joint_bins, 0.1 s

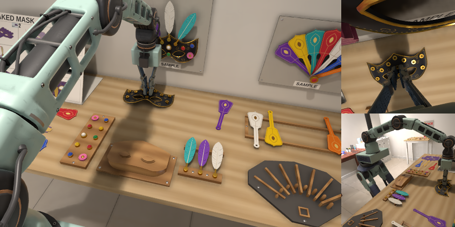R joints 1 71 2 48 -2 62 -2, 704 0 44, 0 0 -100, 5 -100 0, 9. Torso joints 362. Camera -31 -232 615, 73 14 -67, 21 -98 3

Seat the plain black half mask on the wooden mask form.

128 128 128 128 128 129 128 18 128
